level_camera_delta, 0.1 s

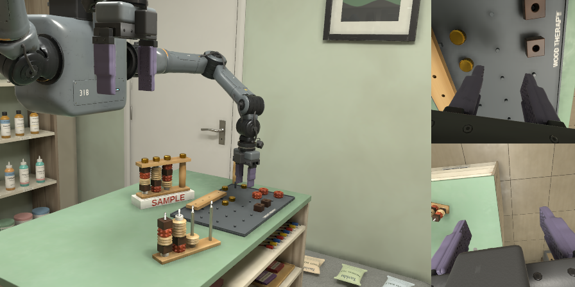R -140 48 674, 0 100 0, -43 0 -90, 94. L 126 450 1493, 0 100 0, 65 0 -76, 50. Base. Camera 563, 1 20 98, 100 -4 0

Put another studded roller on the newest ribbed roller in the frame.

R500500500 L524509545500500500500 B500500500
